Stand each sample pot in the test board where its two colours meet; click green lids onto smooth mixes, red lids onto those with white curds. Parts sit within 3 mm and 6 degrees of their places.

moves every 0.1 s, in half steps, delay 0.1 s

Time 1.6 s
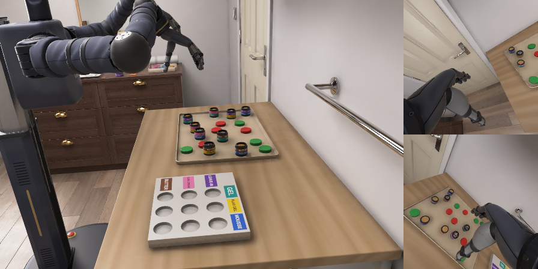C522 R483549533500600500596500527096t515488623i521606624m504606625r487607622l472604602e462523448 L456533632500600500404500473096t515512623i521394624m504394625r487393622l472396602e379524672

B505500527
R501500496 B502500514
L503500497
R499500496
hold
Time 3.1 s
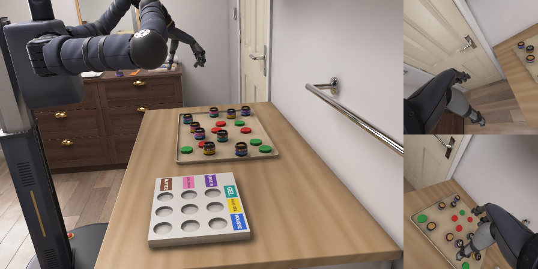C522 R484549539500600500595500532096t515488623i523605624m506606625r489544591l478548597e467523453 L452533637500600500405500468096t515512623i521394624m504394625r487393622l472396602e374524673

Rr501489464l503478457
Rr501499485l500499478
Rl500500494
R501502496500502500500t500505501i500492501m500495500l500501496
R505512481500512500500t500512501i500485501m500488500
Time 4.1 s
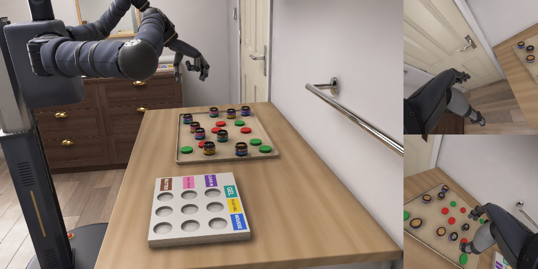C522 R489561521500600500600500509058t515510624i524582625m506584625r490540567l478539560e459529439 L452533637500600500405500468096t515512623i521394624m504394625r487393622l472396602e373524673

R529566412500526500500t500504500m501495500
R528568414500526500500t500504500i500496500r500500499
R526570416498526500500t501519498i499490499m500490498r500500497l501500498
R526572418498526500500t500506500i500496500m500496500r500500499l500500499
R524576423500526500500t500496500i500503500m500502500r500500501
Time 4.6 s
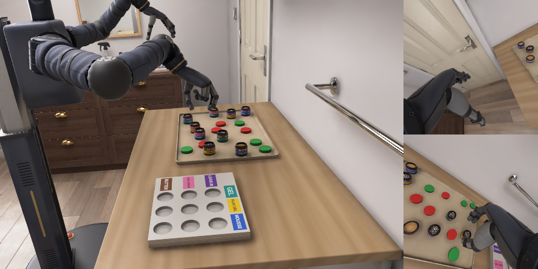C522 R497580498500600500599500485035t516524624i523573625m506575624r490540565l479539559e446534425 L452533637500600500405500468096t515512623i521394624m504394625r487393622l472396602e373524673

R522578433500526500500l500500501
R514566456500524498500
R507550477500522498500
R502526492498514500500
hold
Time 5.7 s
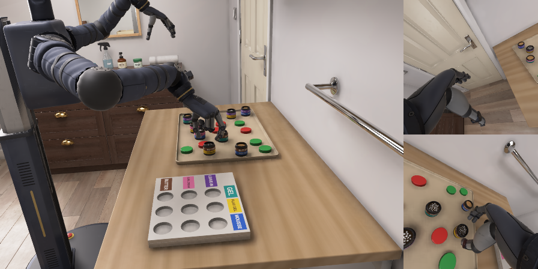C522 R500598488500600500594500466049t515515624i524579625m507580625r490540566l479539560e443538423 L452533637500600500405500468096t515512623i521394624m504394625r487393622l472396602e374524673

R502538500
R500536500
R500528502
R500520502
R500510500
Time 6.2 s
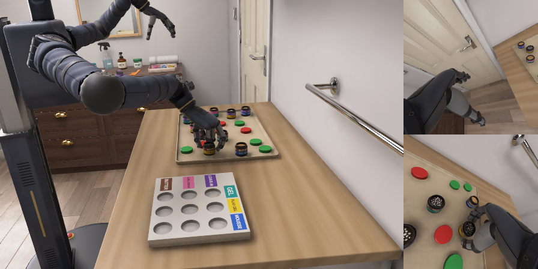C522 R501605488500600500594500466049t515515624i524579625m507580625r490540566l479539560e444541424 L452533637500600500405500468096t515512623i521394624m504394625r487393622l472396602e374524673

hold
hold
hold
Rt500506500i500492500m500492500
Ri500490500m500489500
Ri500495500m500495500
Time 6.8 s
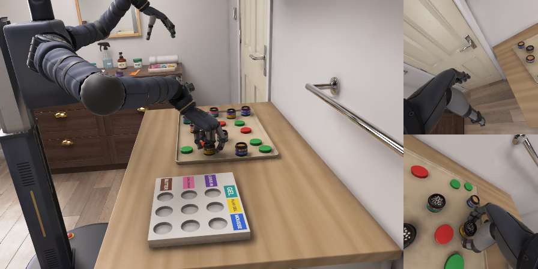C522 R501606488500600500594500466039t515519624i524573625m507573625r490540566l479539560e444541424 L452533637500600500405500468096t515512623i521394624m504394625r487393622l472396602e374524673

Rt500504500i500496500m500496500
Rt500506499i500497499m500497499
Rt502524494i499488497m499488496r500500498l500500498
Rt504539485i498481494m499482492r500500497
Rt504541483i497479494m499480492r500500497l501500497
R500488500i497478493m499479492r500500497
R500470500t503536486i497480494m500481493r500500497l501501498
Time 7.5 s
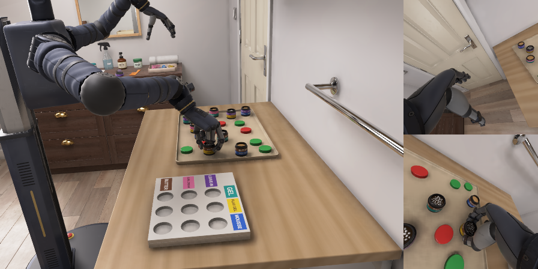C522 R501605488500600500594500466031t515524624i524569625m506570624r490540563l479539557e444541424 L452533637500600500405500468096t515512623i521394624m504394625r487393622l472396602e374524673

R497454493500504498500t503531489i498483495m500484494r500500497l500500498
R493446484500508500500t502524493i498487497m500487496r500500497l500500498
R486450462502510500500t501517496i498491498m500491497r500500497l500500498
R478460435502510500500t501512497i499493498m500493498r500501497l500501498
R469474413500512500500t500508498i499494499m500495499l500501498
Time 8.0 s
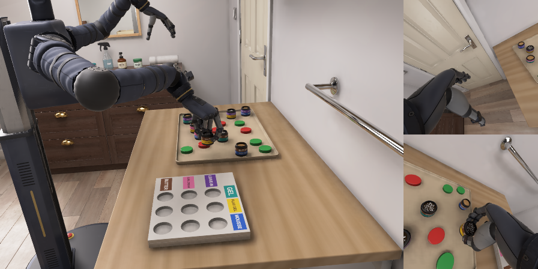C522 R499593482500600501592500460032t515523624i524570625m506570625r491540559l479540554e437535418 L452533637500600500405500468096t515512623i521394624m504394625r487393622l472396602e374524673

R465486403500512500500t500507499i499496499m500496499l500501498
R464496399500510502500t501512498i499494499m500494498r499501499
R465498397500510502500t502520495i499490498m500490497r499502499
R465500397500510500500t502524493i499488497m500489496
R464500399500510500500i498488497m500488496e405468476
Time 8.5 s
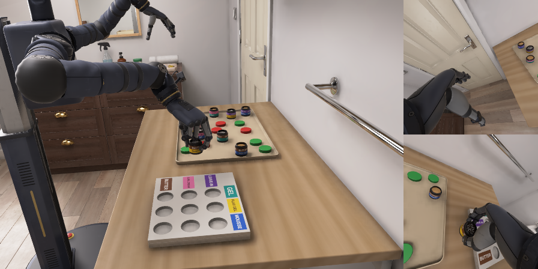C522 R490591455500600501587500451032t515522624i524569625m506569625r490542556l478541551e413524406 L452533637500600500405500468096t515512623i521394624m504394625r487393622l472396602e373524673

R465500397500512500500t502522494r500501499l500501500
R465500397500512500500t502521495i498489497m500489497
R465500397498512500500t502519496m500490497
R464500399498510500500t501518496i499490498m500491497
R466502400500510500500t501516496i499492498m500492497e435478505
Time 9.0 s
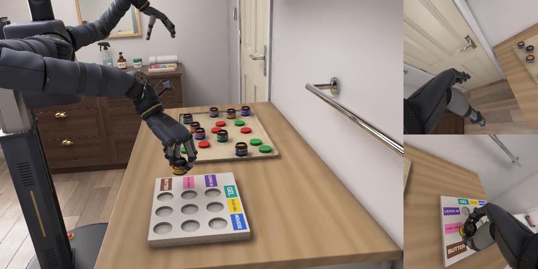C522 R480591427500600500581500442032t515522624i524569625m506569625r490543556l478542551e390516404 L452533637500600500405500468096t515512623i521394624m504394625r487393622l472396602e373524673

R466506402500512500500t501515497m500493498e443486505
R472512419500512500500t501513497i498493498
R482516446500510500500i498494499m500494498
R490516471500508500500t501513498
Rt501515497i499493499m500493498
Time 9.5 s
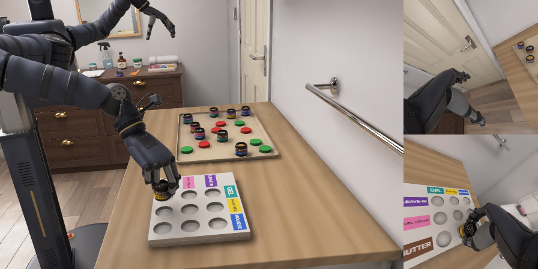C522 R473594406500600501575500434032t515522624i524569625m506569625r490543556l478542551e382513405 L452533637500600500405500468096t515512623i521394624m504394625r487393622l472396602e373524673

Rt501516497i499492498m500492498
Rt501515497
Rt501514497i499493498m500493498
R500508500t501512498i499494499m500494498
R502522500498500501500t501511498
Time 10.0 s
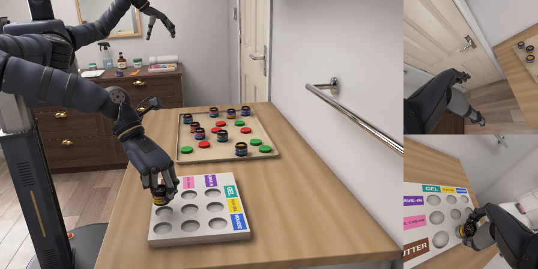C522 R473594406500600501575500434032t515522624i524569625m506569626r490543556l478542551e382514405 L452533637500600500405500468096t515512623i521394624m504394625r487393622l472396602e373524673

R504530501
R502530499t501510498i499495499m500495498
R502524500
R500518500t500509499
R500512500t500511498
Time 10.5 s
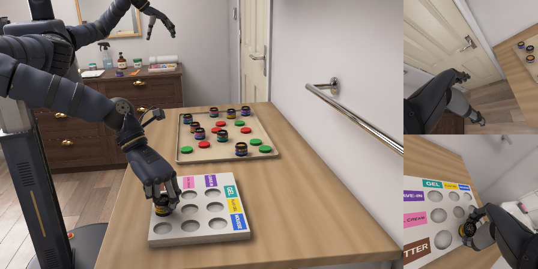C522 R474602406500600500575500434033t515521624i524569626m506569625r490543556l478542551e386515404 L452533637500600500405500468096t515512623i521394624m504394625r487393622l472396602e373524673

R498510500t501513497i499494498
R500508500
Rt501512498
Rt501517497i499492499m500492498
Rt502524494i498489497m500489496
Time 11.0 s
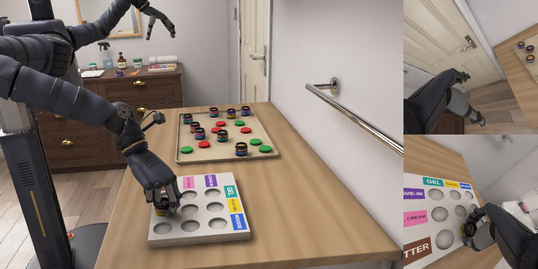C522 R473603406500600500575500434035t515520624i524570625m506570625r490543556l478542551e387515404 L452533637500600500405500468096t515512623i521394624m504394625r487393622l472396602e373524673

Ri498488497
Rt501512498i499494499m500495499
R500502500t500499500i500501500m500501500
Rt500498500i500502500m500502500
R500500500t500497500i500503500m500503500
R500490500t500497500i500504500m500504500
R500472500t500493500i500509500m500508500r500499502l500499501e481498502
R501462504500498500500t500496500m500507500r500497503l501498505
R505458512500496500500r500498506l500499503
R520464529500492500500i500501500r500499504l501499505
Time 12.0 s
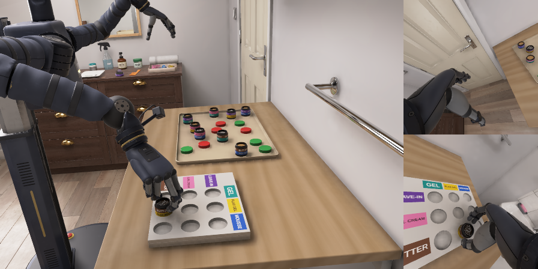C522 R474597406500600499575500434050t515514624i524579625m506578625r490541559l478540554e384515405 L452533637500600500405500468096t515512623i521394624m504394625r487393622l472396602e374525673

R537474552500490500500l501499504
R551486572500490500500r500500502
R557492581500492500500r500500502l500500502
R560496586500492500500r500500502l500500501
R560500586500490500500r500500502
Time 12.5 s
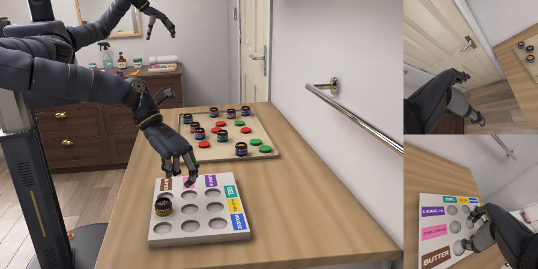C522 R487592426500600499581500441050t515514624i524579625m506579625r490540564l478540559e398519404 L452533637500600500405500468096t515512623i521394624m504394625r487393622l472396602e374525673

R558500586500490500500r500500502
R558500586500490500500r500500502
R558500586500490500500
R558500586500490498500
R560500586500490498500
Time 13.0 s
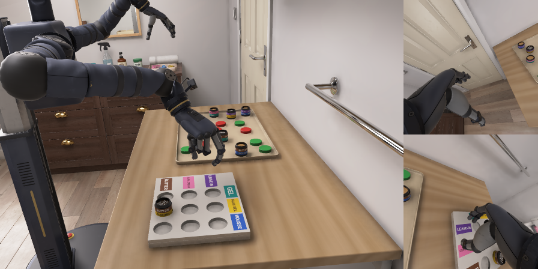C522 R501592447500600499586500449050t515514624i524579625m506579625r490540566l479540559e421529409 L452533637500600500405500468096t515512623i521394624m504394625r487393622l472396602e374525673

R560500586500490500500e583528538
R558500586500492500500e582522546
R558500586500492500500e578522551
R556504583500490500500e572522554
R555504581500490498500
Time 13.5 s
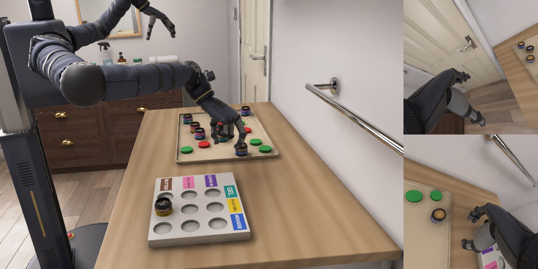C522 R517592470499600500590500456050t515514624i524579625m506579625r490540566l479540559e443536422 L452533637500600500405500468096t515512623i521394624m504394625r487393622l472396602e373524673

R544508566500490498500
R531514544500490498500
R517514525500494500500
R504506509500496500500
hold
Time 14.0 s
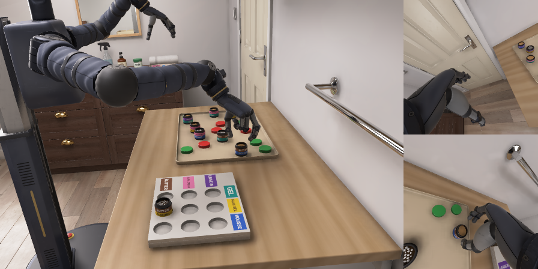C522 R526595483499600499593500463050t515514624i524579625m506579625r490540566l479540559e451539430 L452533637500600500405500468096t515512623i521394624m504394625r487393622l472396602e373524673

R499500498
hold
R500510500
R500524500
R499536498502500500500
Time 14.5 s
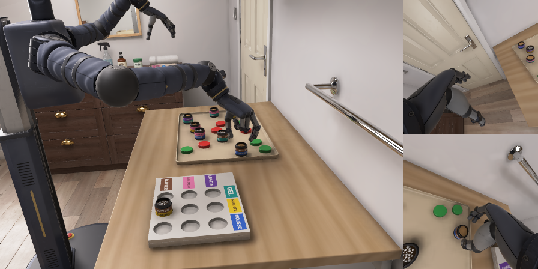C522 R526597483500600500593500464050t515514624i524579625m506579625r490540566l479540559e451540430 L452533637500600500405500468096t515512623i521394624m504394625r487393622l472396602e373524673

R499540498
R500534498
R500524500
R500512500
R500506502
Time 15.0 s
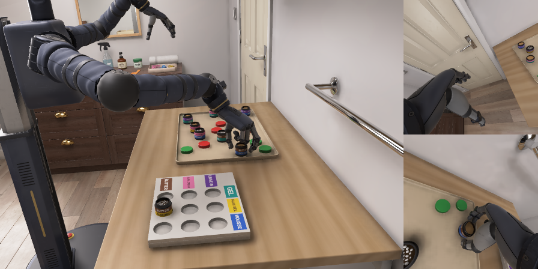C522 R526605483500600500593501464050t515514624i524579625m506579625r490540566l479540559e451542431 L452533637500600500405500468096t515512623i521394624m504394625r487393622l472396602e373524673

hold
hold
hold
Rt500509500i500492500m500492500
Rt500505500i500497500m500498500
Rt501520497i499491499m500491498r500500498l500500499
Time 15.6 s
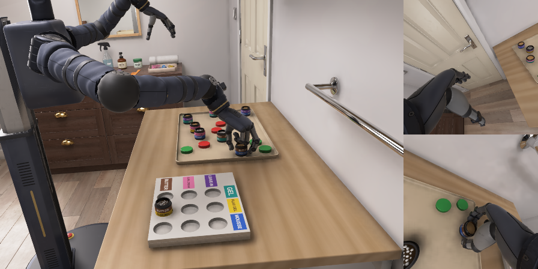C522 R526606483500600500593500464040t515519625i524574626m506574625r490540566l479540559e451542431 L452533637500600500405500468096t515512623i521394624m504394625r487393622l472396602e373524673

Rt500504500i500495500m500495500r499500500l500500501
Rt500498500i501500500r500500501
Rt501513497i499492499m500494499r500500499l501500500
Rt503532489i498485496m500488495r500500497l501500497
Rt505541483i498480494m500483493r500500497
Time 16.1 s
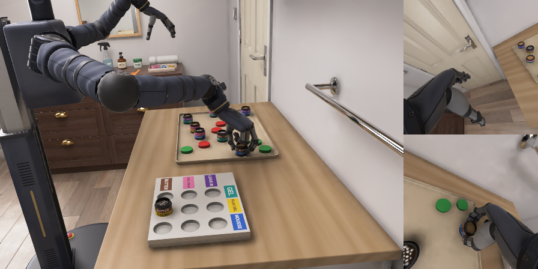C522 R526606483500600500593500464032t515525624i524571625m506571625r490540565l479540558e451542431 L452533637500600500405500468096t515512623i521394624m504394625r487393622l472396602e373524673

R500490500t504537485i498481494m500484493r500500497l501500497
R500472500t504535487m499483494r500500497l501500498
R497454495500502498500t503531489i498483496m499485495l500500498
R491446486500506500500t503526492i498486497m500488496r500500497l500500498
R481450467500508500500t502520494i499489497m500491497l500500498
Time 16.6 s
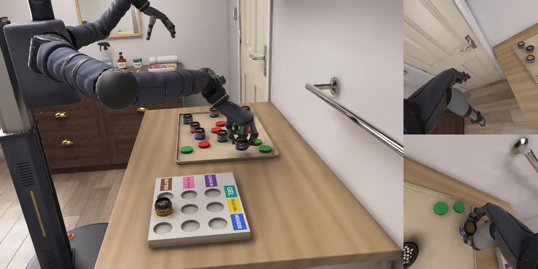C522 R525596481500600501592500461031t515525624i524571626m506571625r490540560l479540554e450539429 L452533637500600500405500468096t515512623i521394624m504394625r487393622l472396602e373524673

R470460446500508500500t501515496i499492498m500494498r500501497l500501498
R458472424500508500500t501512498i499494499m500495499l500501498
R450486414500508500500t501511498r500501498l500501498
R447496410500510502500t501516496i499492498m500493498r500501499
R447498410500510502500i499491498l500501499
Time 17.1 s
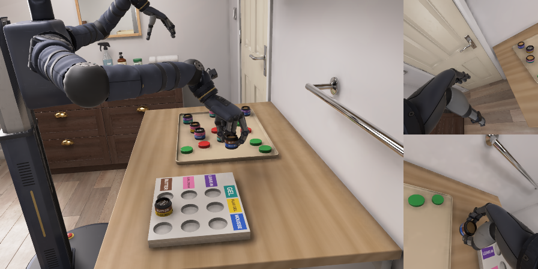C522 R513591459500600500588500453032t515524624i524571625m506571625r490541557l478541551e435533416 L452533637500600500405500468096t515512623i521394624m504394625r487393622l472396602e373524673

R447500410500508500500r500501499
R447500410500508500500t502518495i498491498m500492497r499501499
R448500408500508502500t502519495i498490498m500491497r499502499
R447500410500508502500
R447500410500508500500t502520494i499489498e420472481
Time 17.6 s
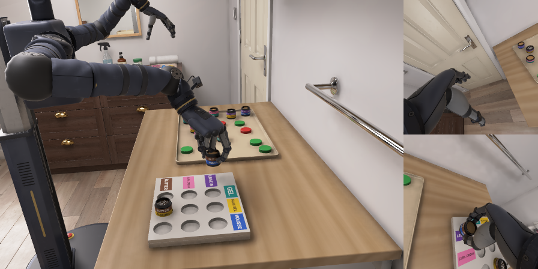C522 R500591437500600500585500448032t515525624i524571625m506571625r490543556l478542551e413524406 L452533637500600500405500468096t515512623i521394624m504394625r487393622l472396602e373524673

R447500410500508500500e417478485
R447498410500510500500
R448498408500510500500t502519495
R448500408500508500500
R449500410500508500500
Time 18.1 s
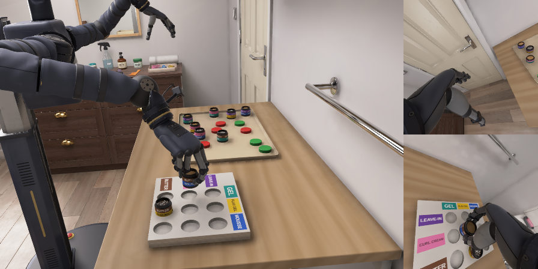C522 R486591412500600501581500441032t515525624i524571626m506571625r490543556l478542551e392517404 L452533637500600500405500468096t515512623i521394624m504394625r487393622l472396602e373524673

R449504412500508500500t502518496i498490498
R450506414500508500500t502517496i498491498m500492498e454488506
R459512429500510502500
R474516453500510500500t502516496m500493498
R486516474498506500500i499492498
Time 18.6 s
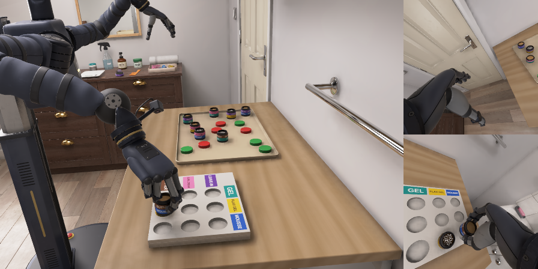C522 R474594392500600501575501434032t515524624i524571626m506571625r490543556l478542551e381514405 L452533637500600500405500468096t515512623i521394624m504394625r487393622l472396602e373524673

Rt502515496
hold
Rt502516496
Rt502519495i499490498m500492497
R500508502t502521494i499489498m500491497
R500524502
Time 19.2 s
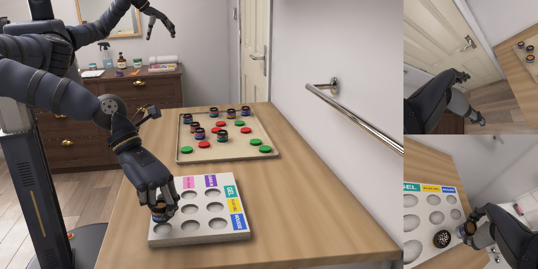C522 R474595391500600500575500434032t516524624i524571625m506571625r490543556l478542551e381514405 L452533637500600500405500468096t515512623i521394624m504394625r487393622l472396602e373524673

R500530502
R500528500t502520494
R500522500t501519495i499490498
R500518500
R500514500t501518495m500492497
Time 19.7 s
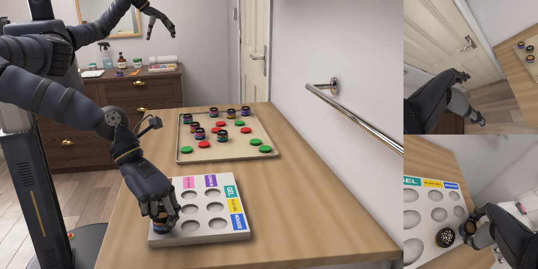C522 R474602391500600500575500434032t516525624i524571626m506571625r490543556l478542551e384515404 L452533637500600500405500468096t515512623i521394624m504394625r487393622l472396602e373524673

R500512502t501517496i498491498
R500508500
Rt502517496
Rt502519495i499490498
R500504500
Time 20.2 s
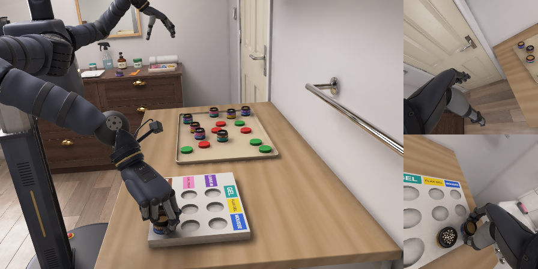C522 R474603391500600500575500434032t515525624i524571626m506571625r490543556l478542551e385516404 L452533637500600500405500468096t515512623i521394624m504394625r487393622l472396602e373524673

hold
Rt501510498i499495499m500495499
Rt500499500i499500500m500499500
R500502500t500498500i500502500m500501500
Rt500498500i500503500m500503500
Rt500497500i500504500m500504500
Rt500492500i500506500m500508500r500499502l500499501
Rt500491500i500505500m500505500r501497503l501497503
Rt500495500r500499505l500499504
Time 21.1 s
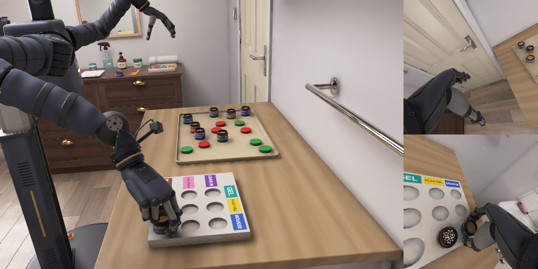C522 R474604391500600500575500434046t515517624i524578626m506578625r490542557l478541552e385516404 L452533637500600500405500468096t515512623i521394624m504394625r487393622l472396602e373524673

Rr500499503l501499503
Rr500500502l500501504
Rr500501504
Rr500501504l500500503
R500488500r500500502
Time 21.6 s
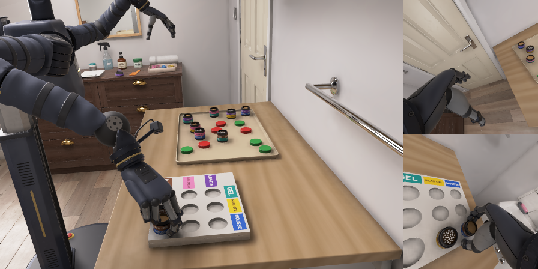C522 R474604391500600500575500434050t515514624i524579626m506579625r490542564l478540558e385516404 L452533637500600500405500468096t515512623i521394624m504394625r487393622l472396602e373524673

R500470500r500499501e485496503
R501458506502498500500r500499501e481492504
R506458520502494500500l501500501e487492503
R513466542500492500500r500499501
R524476571500490500500l501499501
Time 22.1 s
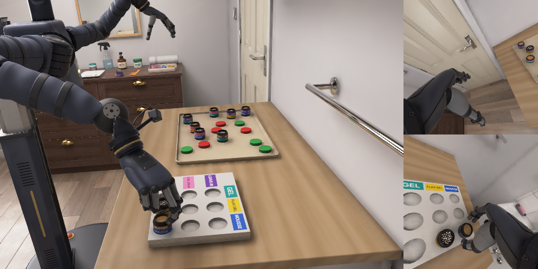C522 R475595394500600500577500436050t515514624i524579626m506579625r490541565l479540559e382514405 L452533637500600500405500468096t515512623i521394624m504394625r487393622l472396602e374525673

R531484594500490500500r500500501
R535492603500490500500
R537498605500490500500e549524493
R534500607500490500500e557528495
R534500607500488500500e566526499
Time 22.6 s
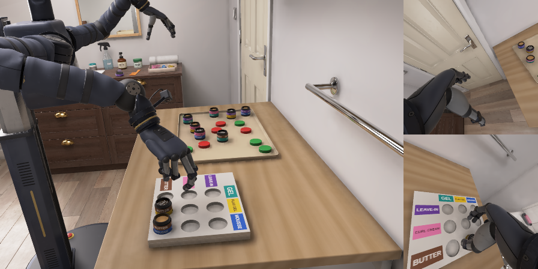C522 R483592420500600500582500443050t515514624i524579626m506579625r490540566l479539560e393518404 L452533637500600500405500468096t515512623i521394624m504394625r487393622l472396602e373524673

R535502605500488500500e571526502
R535500605500490500500
R534500607502490500500
R534500607500490500500
R535500605500490500500
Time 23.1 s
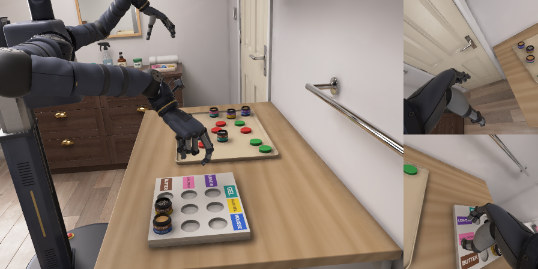C522 R493592452500600500588500453050t515514624i524579626m506579625r490540566l479539560e415526407 L452533637500600500405500468096t515512623i521394624m504394625r487393622l472396602e373524673

R535500605500490500500
R535500605500490500500
R535500605500490500500
R535498605500488500500
R534498607500488500500
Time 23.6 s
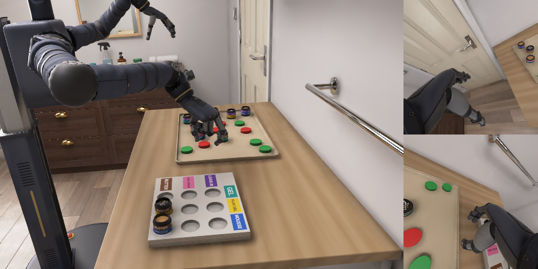C522 R502592478500600500592500460050t515514624i524579626m506579625r490540566l479539560e440535420 L452533637500600500405500468096t515512623i521394624m504394625r487393622l472396602e373524673

R534500607500490500500e579518568
R535502605500490500500e573518575
R534504600500490500500e563520574
R525510584500490500500e547516562
R517514557500490498500
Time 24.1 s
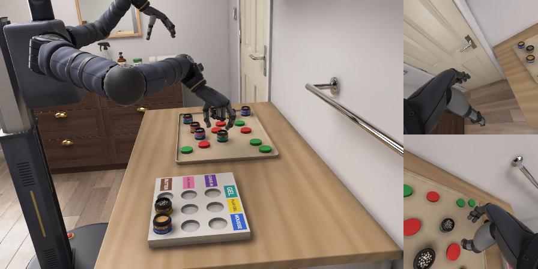C522 R511593506499600500595501470050t515514624i524579626m506579625r490540566l479539560e458540439 L452533637500600500405500468096t515512623i521394624m504394625r487393622l472396602e374524673

R511514531502492499500
R504508511
hold
hold
hold
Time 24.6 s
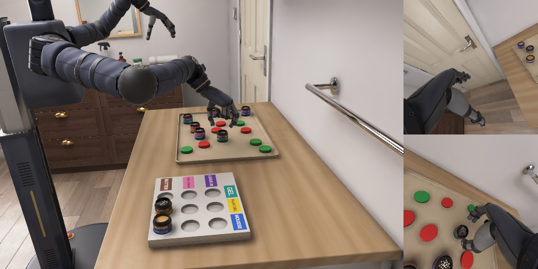C522 R513595512500600501597500474050t515514624i524579626m506579625r490540566l479539560e460542442 L452533637500600500405500468096t515512623i521394624m504394625r487393622l472396602e374524673

R498516500
R498534500498498500500
R500540500
R500536500
R500530498
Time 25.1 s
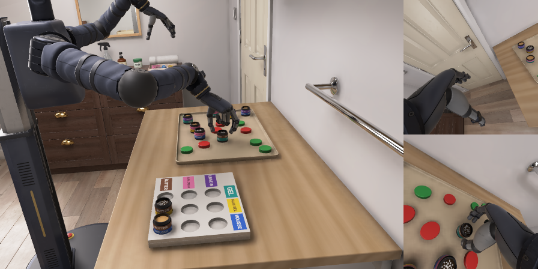C522 R513604512500600500597500475050t515514624i524579626m506579625r490540566l479539560e460545443 L452533637500600500405500468096t515512623i521394624m504394625r487393622l472396602e374524673

R500520498
R500510500
hold
hold
hold
Rt500509500i500491500m500492500
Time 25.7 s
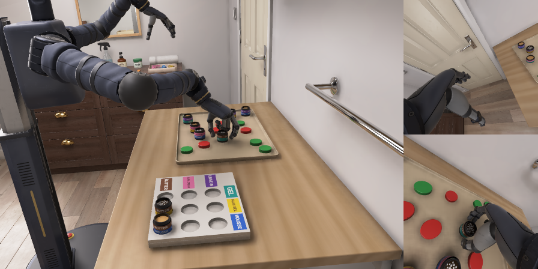C522 R513606512500600500597500475050t515514624i524579626m506579625r490540566l479539560e460546443 L452533637500600500405500468096t515512623i521394624m504394625r487393622l472396602e374525673

Rt500505500i499497500m500498500
Rt501520496i499491498m500491498r500500498l500500498
Rt500504500i500495500m500495500r500500499l500500499
Rt500498501i500501501m500496501r500500501
Rt501512498i499493499m500495499r500501500
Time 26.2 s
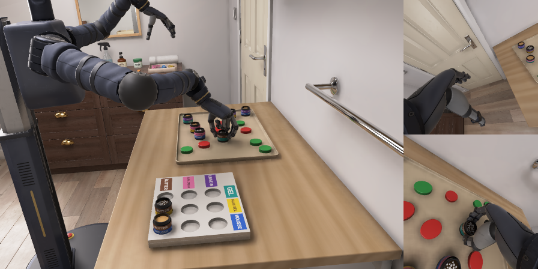C522 R513605512500600500597500475035t515522624i524572626m506572625r490540565l479539559e460546443 L452533637500600500405500468096t515512623i521394624m504394625r487393622l472396602e374524673

Rt503532489i498486496m499488495r500500497l500501498
Rt504534487i499484495m499487494l501500497
R498490500t503528491i499485496m500487496r500500497l501501497
R498470500t502525492m500487496r500500497l501501498
R497452493500504500500r500500497l500500498
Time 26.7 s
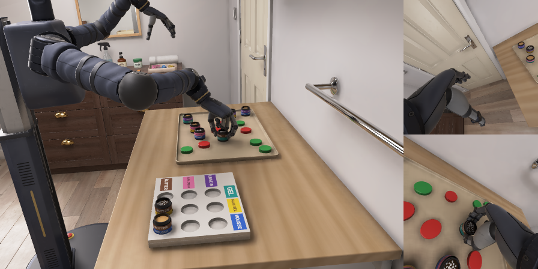C522 R513603512500600500597500475031t515525624i524572625m506572625r490540562l479540555e460545443 L452533637500600500405500468096t515512623i521394624m504394625r487393622l472396602e374525673

R493444484500508500500t502523493i498487497m500489497r500500497l500500498
R484448463500512500500t502520494i498488497m500490497r500500497l500500498
R472460436500512500500t501518495i498489498m500491497l500501498
R462474415500512500500t501517495i498490498r500501498l500501498
R457486404500512500500t501518495i499489498
